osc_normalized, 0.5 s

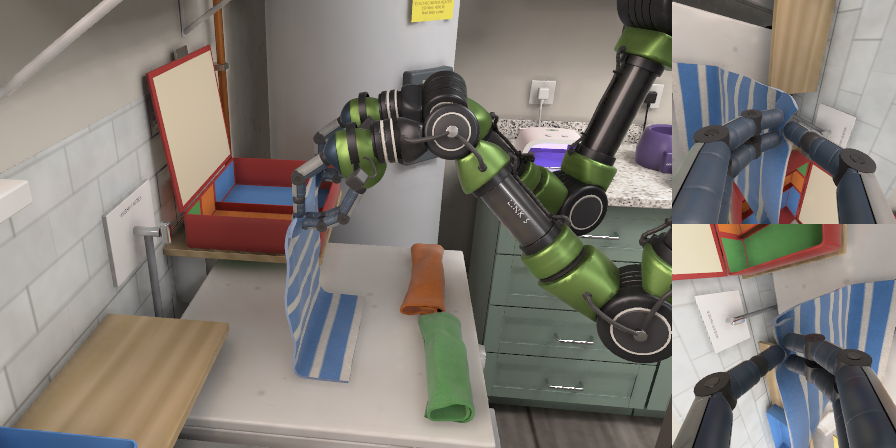R 638 -74 281, 63 -3 -78, -78 4 -63, 0, tips 0 -8 143, 12 8 145, -12 8 145. L 639 120 281, 63 3 -78, 78 4 63, 0, tips 0 8 143, 12 -9 144, -12 -9 144. Base. Camera 501 888 628, 11 -90 -42, -99 -13 1

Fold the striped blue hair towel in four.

[0.190, -0.019, -0.197, 0.020, 0.183, 0.024, 1.00, 0.000, 0.000, 0.000, 0.000, 0.000, 0.000, 0.000, 0.000, 0.000, 0.191, -0.027, -0.198, -0.003, 0.179, -0.025, 1.00, 0.000, 0.000, 0.000, 0.000, 0.000, 0.000, 0.000, 0.000, 0.000, 0.000, 0.000, 0.000]
